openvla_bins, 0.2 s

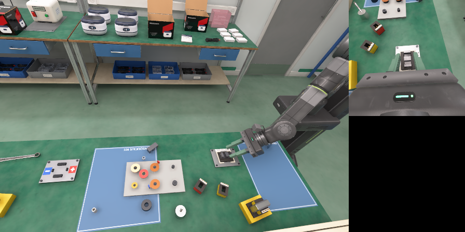R 254 159 733, -79 47 38, -13 -75 65, 35. Base. Camera 687, 10 -66 -74

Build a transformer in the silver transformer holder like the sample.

133 120 108 134 114 113 100 128 128 128
